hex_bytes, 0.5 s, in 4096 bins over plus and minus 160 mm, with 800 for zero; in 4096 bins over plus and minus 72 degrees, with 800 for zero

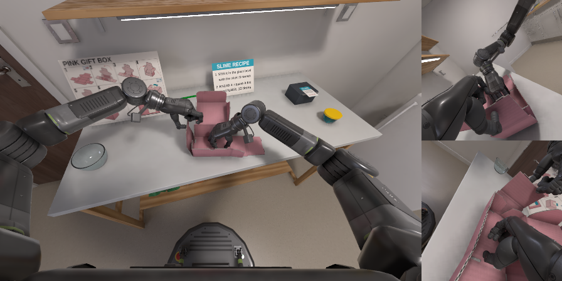R 43 515 372, 1 100 1, -100 1 10, 30, tips 15 23 124, 21 66 124, 4 70 125, -13 73 122, -27 74 110. L -70 397 382, 38 93 0, -93 38 -1, 27, tips 16 -18 106, 16 -75 107, 6 -44 74, -10 -40 66, -21 -39 59. Base. Head 0 48. Camera 1332, 0 79 62, 100 0 0

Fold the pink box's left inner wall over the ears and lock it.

7FF7FC801800800800A79800800800800800800800800800800800800800800800878B7053177480480ABA5800800800800800800800800800800800800800800800800800800800800
